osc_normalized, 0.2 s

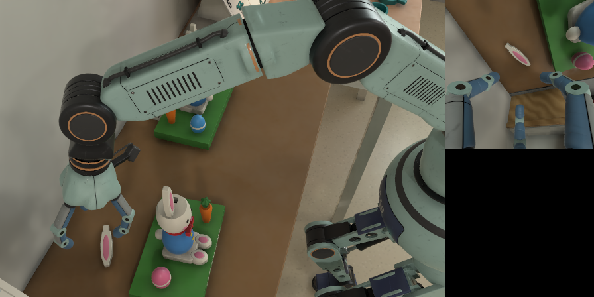R 644 126 116, 20 17 -97, -34 93 9, 78, tips 0 -47 146, 40 23 146, -41 24 147. Base. Camera 434 507 807, -3 -61 -79, -100 5 0

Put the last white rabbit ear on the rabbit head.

[0.003, -0.003, -0.187, -0.159, 0.124, 0.314, -0.10, 0.000, 0.000, 0.000, 0.000, 0.000, 0.000, 0.000, 0.000, 0.000, 0.000, 0.000, 0.000]
